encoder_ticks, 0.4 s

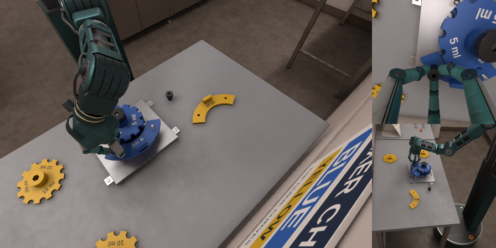R joints 18 31 68 -40 -97 -95, 506 -207 97, 1 0 -100, 31 95 1, 19, tips 0 -17 151, 15 9 151, -16 9 152. Torso joints 825. Base. Camera 811 -195 575, -42 32 -85, 65 76 -3
2248,2399,2818,1593,946,971,19,0,-17,151,15,9,151,-16,9,152,825,0,0,2048

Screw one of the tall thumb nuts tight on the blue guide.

2255,2485,2659,1622,808,1254,22,0,-18,152,16,9,151,-17,10,152,825,0,0,2048
